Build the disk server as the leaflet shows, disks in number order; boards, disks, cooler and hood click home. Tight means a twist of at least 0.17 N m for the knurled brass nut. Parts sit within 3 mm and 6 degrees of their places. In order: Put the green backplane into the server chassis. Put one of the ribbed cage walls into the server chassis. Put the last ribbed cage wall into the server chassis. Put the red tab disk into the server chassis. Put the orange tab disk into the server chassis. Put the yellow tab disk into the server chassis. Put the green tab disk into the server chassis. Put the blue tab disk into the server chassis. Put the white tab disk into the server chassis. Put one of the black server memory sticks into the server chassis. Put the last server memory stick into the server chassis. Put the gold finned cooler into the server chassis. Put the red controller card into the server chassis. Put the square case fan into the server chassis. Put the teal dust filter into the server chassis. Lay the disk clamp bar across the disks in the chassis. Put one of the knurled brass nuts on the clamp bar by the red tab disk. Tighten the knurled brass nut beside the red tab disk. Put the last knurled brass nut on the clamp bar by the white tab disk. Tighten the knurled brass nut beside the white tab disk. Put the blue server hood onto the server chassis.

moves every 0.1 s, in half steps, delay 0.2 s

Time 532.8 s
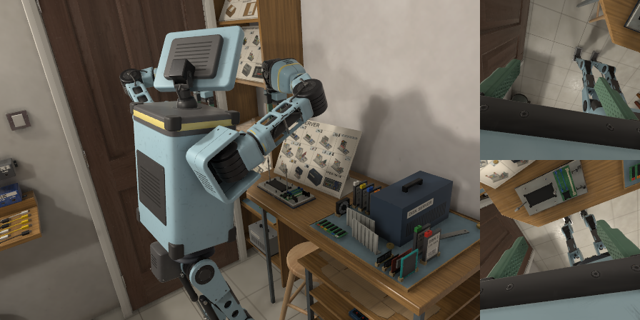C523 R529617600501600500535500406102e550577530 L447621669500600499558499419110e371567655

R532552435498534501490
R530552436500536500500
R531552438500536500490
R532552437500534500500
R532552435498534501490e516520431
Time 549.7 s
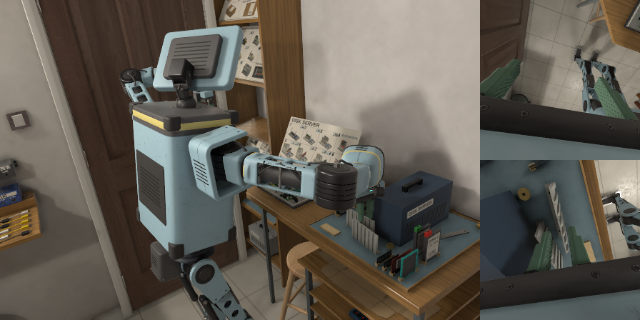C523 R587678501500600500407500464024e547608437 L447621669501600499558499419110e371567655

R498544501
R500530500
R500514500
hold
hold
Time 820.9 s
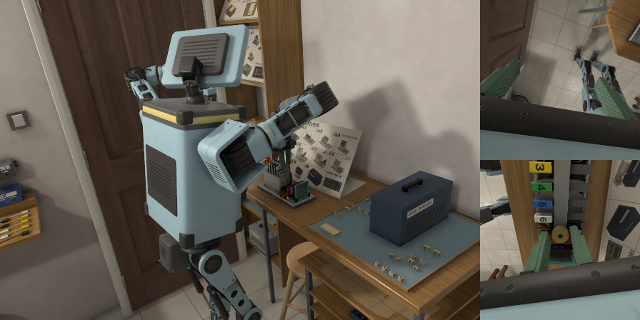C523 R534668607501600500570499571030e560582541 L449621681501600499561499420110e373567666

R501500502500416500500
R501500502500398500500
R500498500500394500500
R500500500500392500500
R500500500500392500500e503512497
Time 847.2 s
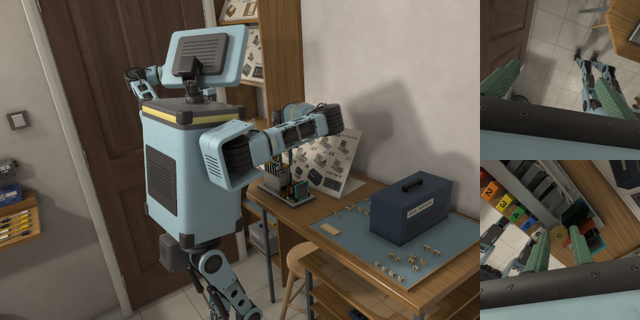C523 R534668607500600500599500512029e565599538 L449621681501600499561499420110e373567666

R500500500500500500492
hold
hold
R500500500500502500492
hold
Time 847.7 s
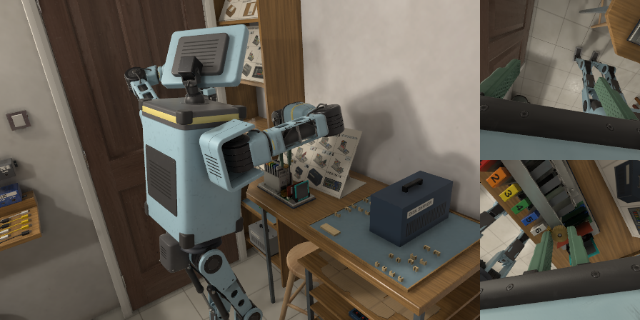C523 R534668607500600500598500521023e565600538 L449621681501600499561499420110e373567666

R500500500500500500492
hold
hold
R500500500500542500500
R500500500500586500500
R500500500500602500500e499488502
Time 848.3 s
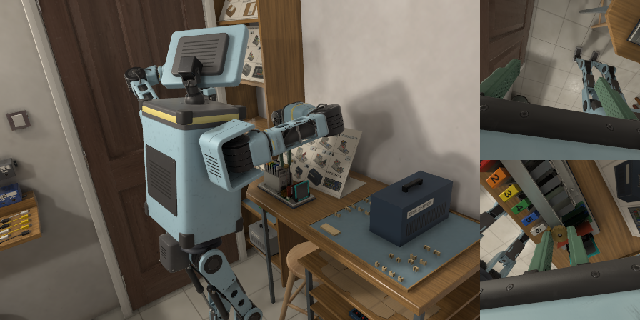C523 R534668607500600500600500508022e565600538 L449621681501600499561499420110e373567666

R500500500500604500500
R500500500500604500500
R502500499500604500500
R502500499498604501500
R502500499498604501500e497490503
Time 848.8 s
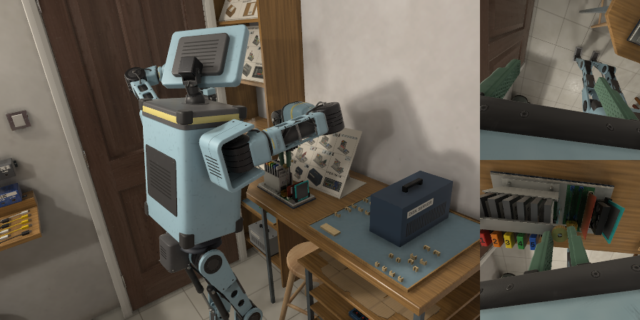C523 R534668607500600501570500429022e565598538 L449621681500600499561499420110e373567666

R502500499500604500500
R502500499499604498500
R502500499499604498500
R502500499500604500500e498488501
R501500498500604500500
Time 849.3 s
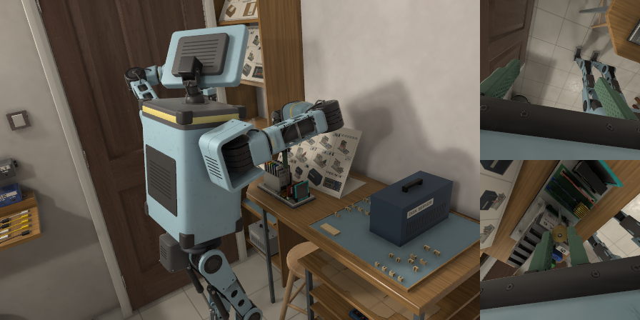C523 R534668607500600500470500405022e565596538 L449621681501600499561499420110e373567666

R501500498500604500500
R501500498498604501500
R499500498498604501500
R500500500500606500500e495486504
R500500500500598500500
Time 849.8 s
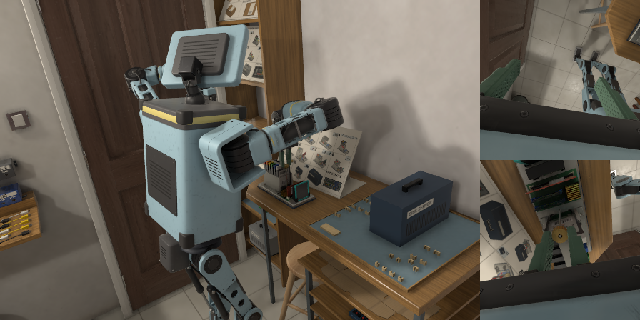C523 R534668607500600500407500462023e564594538 L449621681500600499561499420110e373567666

R500500500500560500500
R500500500500524500500
hold
hold
R500500500500536500500
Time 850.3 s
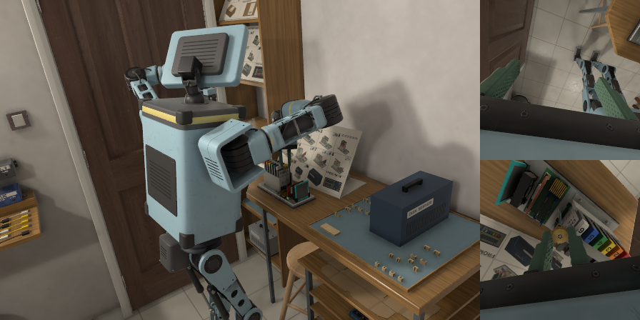C523 R534668607500600500402500518023e564592539 L449621681500600499561499420110e373567665

R502500499500572500500
R502500499500586500500
R502500501500582500500e495486504
R502500501500552500500
R502500499
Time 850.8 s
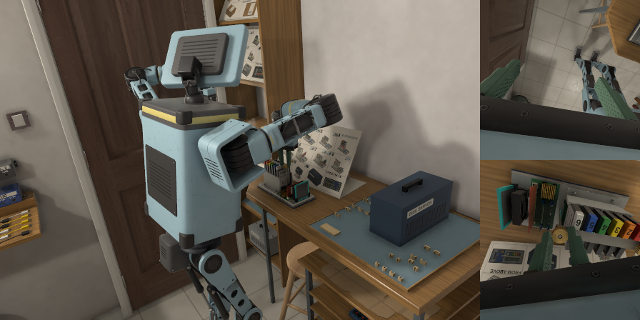C523 R534668607500600501422500563023e563591539 L449621681501600499561499420110e373567665

R501500498500504500500
hold
hold
R502500499498536501500
R502500499498572501500
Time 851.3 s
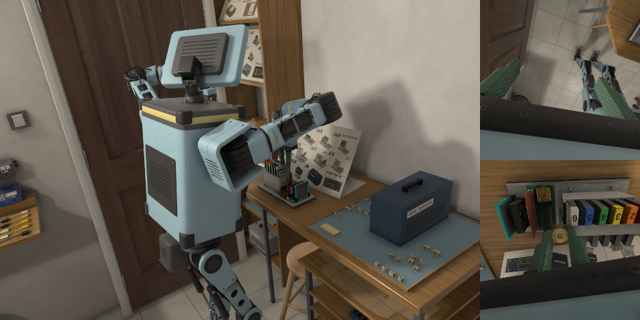C523 R534668607500600501433499574023e563590539 L449621682501600499561499420110e373567665

R501500498499586498500
R501500498499582498500
R501500498500552500500
R501500498500520500500
hold
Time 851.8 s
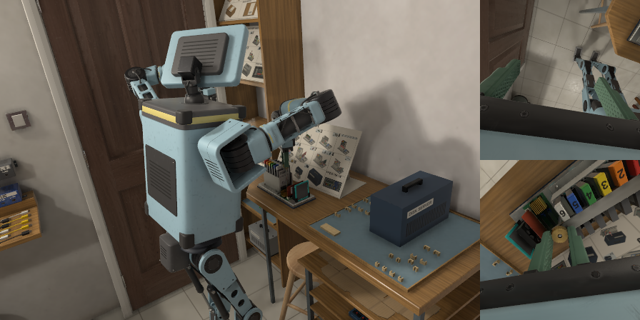C523 R534668607500600501490499600022e562588540 L449621682501600499561499420110e373567665

hold
R501500498498500501510
R501500498498500501508
hold
R500500500500498500500
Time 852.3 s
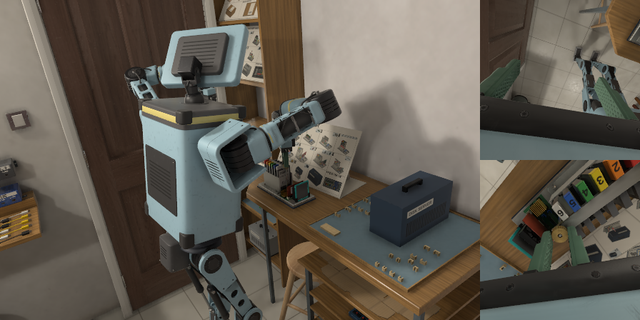C523 R534668607500600500493500600031e562588540 L449621681501600499561499420110e373567665

R500496500
R503474497
R512454490
R534454472500496500500
R557464451500492500500e519478435
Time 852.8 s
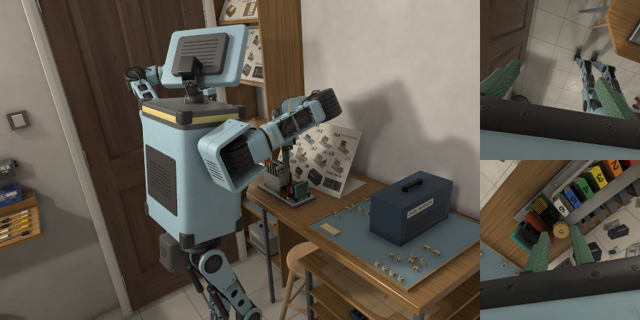C523 R535664606500600500492500600030e562587539 L449621682501600499561499420110e373567665

R573474441500490500500
R578480437500488500500
R580482436500488500500
R578484437500490500503
R578486437498490499500
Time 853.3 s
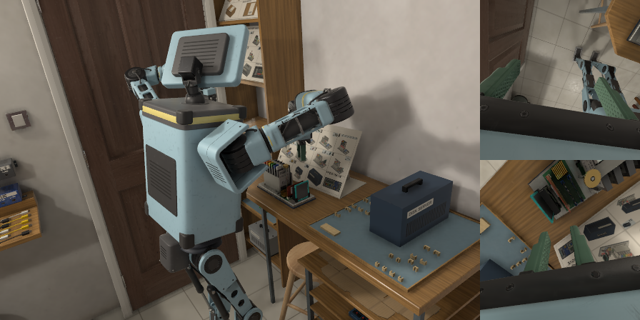C523 R555655590500600501483499598030e568583516 L449621681501600499561499420110e373567666

R578484437498490499500
R578484437500490500500e500502432
R578484437500490500503
R578484435500490500500
R578484437500490500500
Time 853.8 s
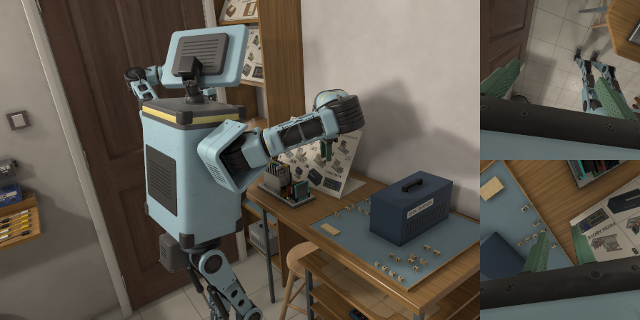C523 R574651575500600501474499597036e570585500 L449621681501600499561499420110e373567666

R578482437499488498500
R578484437499488498504
R578484437500490500500e493502467
R578484437498490501500
R578484437499490498500
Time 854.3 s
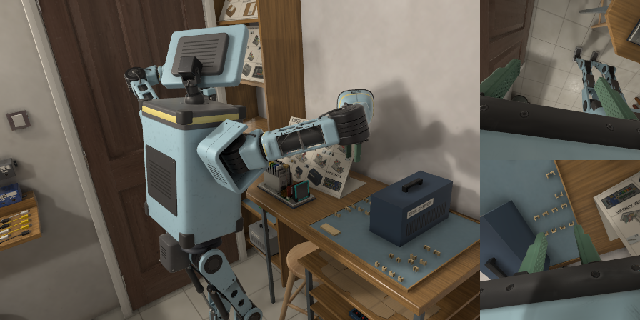C523 R595647557500600501464499593040e569588486 L449621681501600499561499420110e373567666

R578486437499490498500
R578484437499490498500
R578484437500490500500
R578484437500490500500
R575486440498488499500
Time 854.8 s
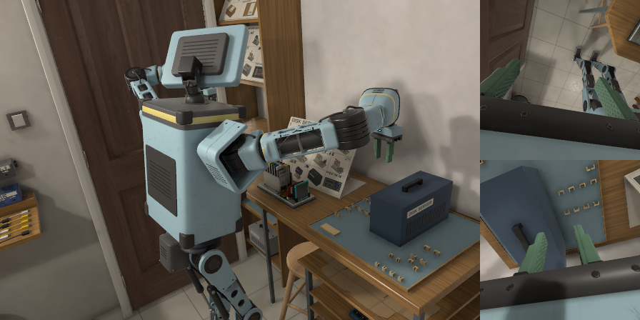C523 R619642538500600501454499589040e568589480 L449621681501600499561499420110e373567665

R563496450498490499500
R548508462500492500500
R529526477e505506511
R514538490
R505526496
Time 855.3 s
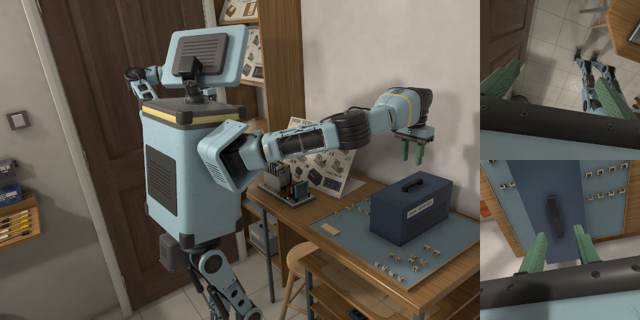C523 R634643525499600501448499585040e569591485 L449621681501600500561499420110e373567666

hold
hold
hold
R499520502
R499540502499502498500
R500552500
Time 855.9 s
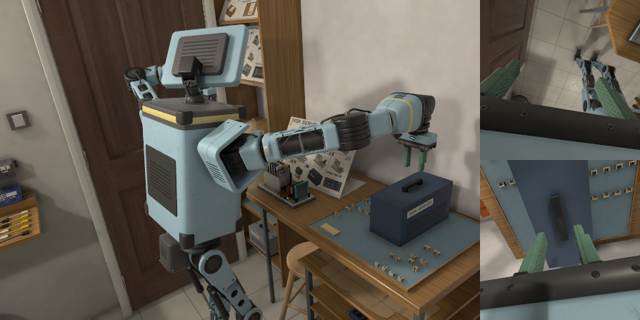C523 R635646525500600500448500585040e569592484 L449621681501600499561499420110e373567666

R499552498
R498550499
R498542501
R501530502
R500520500
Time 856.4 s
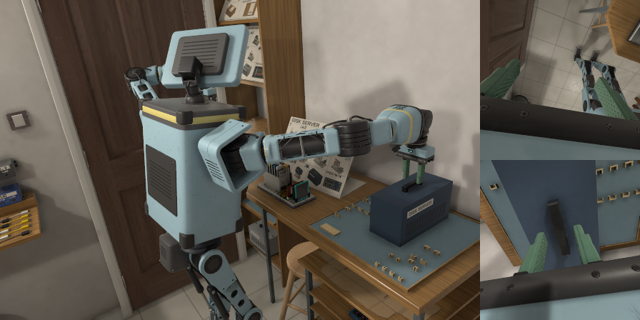C523 R634659525501600500448500586040e570597483 L449621681500600499561499420110e373567666

R500510500
hold
hold
R500500500500500500460
hold
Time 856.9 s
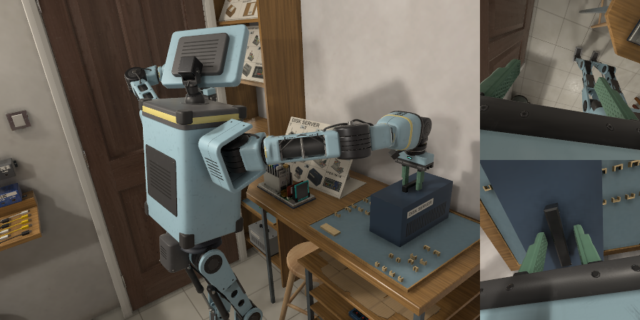C523 R634664525501600500448500586040e570599483 L449621681501600499561499420110e373567666

hold
hold
hold
hold
R500494500
R500484500
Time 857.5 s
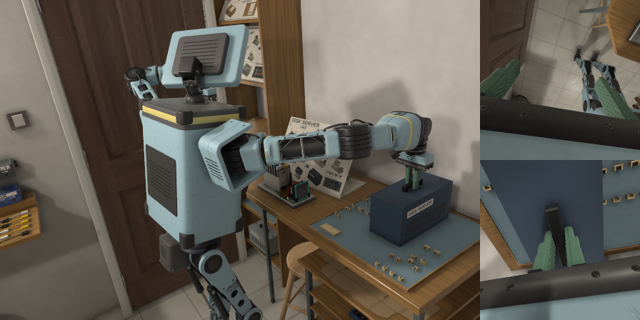C523 R635664525501600500448500586015e570599483 L449621681500600499561499420110e373567666

R501472502
R501466502
R498470501
R500484500
hold
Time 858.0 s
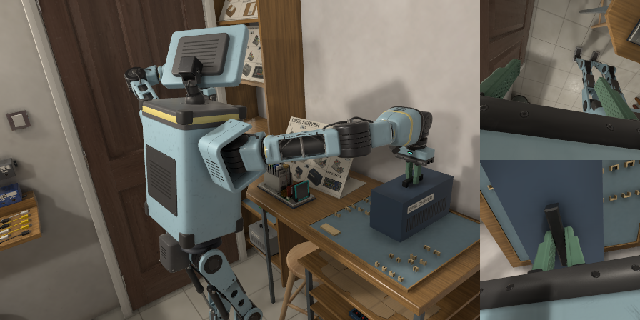C523 R634658525501600500448500586015e570597483 L449621681501600499561499420110e373567665

hold
hold
R480476516500492500500
R458452534500482500500
R444434546500476500500
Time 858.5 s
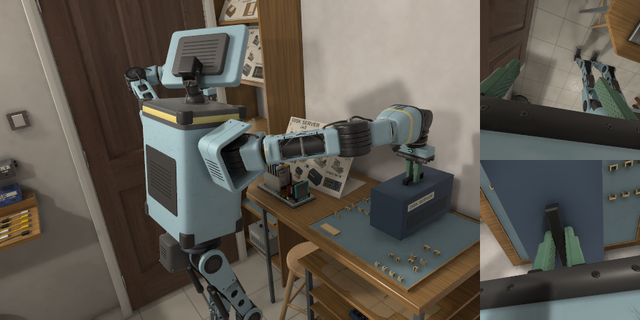C523 R634657525501600500448500585015e570597483 L449621681500600499561499420110e373567666

R439430550500474500500e492464494
R440426554500474500500
R438426554500474500500
R436426553501472502500
R436426553500472500500
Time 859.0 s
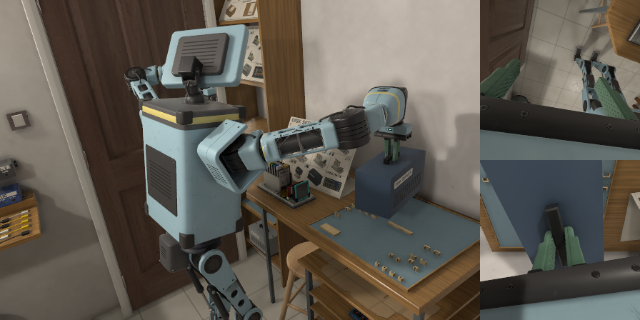C523 R619639538501600500429501571015e568589481 L449621681500600499561499420110e373567665

R436430555500472500500
R435434557500472500500
R432438560501470502500e494462531
R430442561501470502500
R426452562500468500500
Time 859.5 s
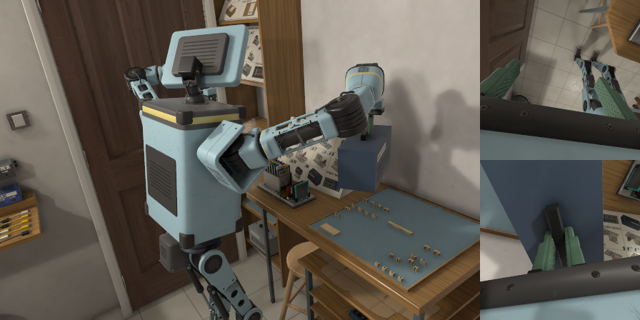C523 R601621554501600500413501549015e567581485 L449621681500600499561499420110e373567665

R422462565500466500500
R421480567500466500500
R420496570500466500500e497484549
R422504565501466502500e494482547
R426506562501466502500
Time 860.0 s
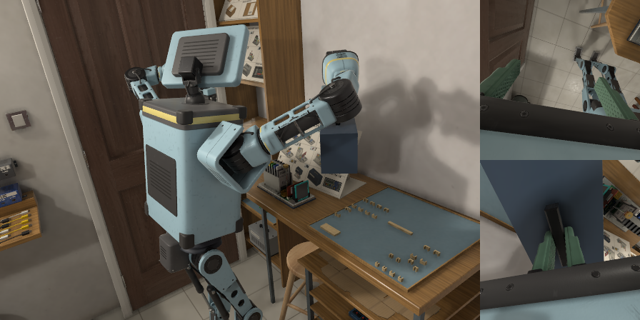C523 R580611571501600500402501520015e565573496 L449621681500600499561499420110e373567666

R422512565500466500500
R420510570502466499500
R417510568500464500500
R417512568501464502500
R417512568501464502500e479494576
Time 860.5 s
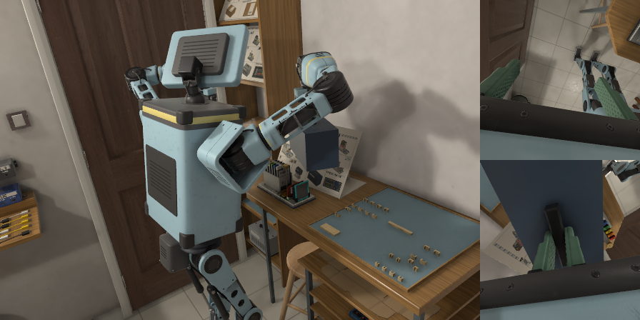C523 R556614591500600500402500483015e563570516 L449621681500600500561499420110e373567665

R421512567500466500500e475494575
R431510558500466500500e475498569
R443512549501470502500
R460514534502482501500
R476522519500492500500
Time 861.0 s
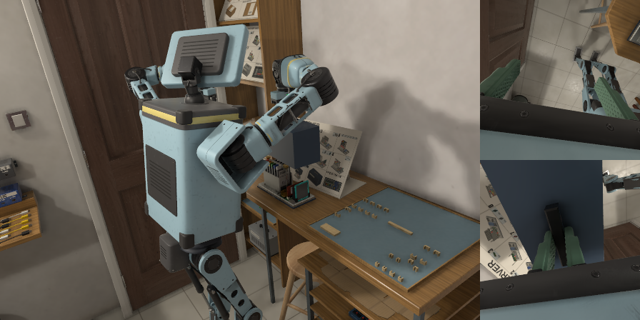C523 R537618607500600500411500454015e558569532 L449621682500600499561499420110e373567665

R488528510
R493530506
R496520501
hold
hold
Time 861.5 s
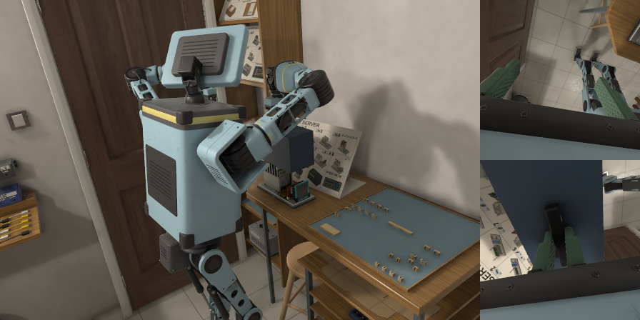C523 R532625612500600500414499449015e557573539 L449621681500600499561499420110e373567665

hold
R503508497502500499500
R507522494
R505544495502500499500
R499564498
R500574500
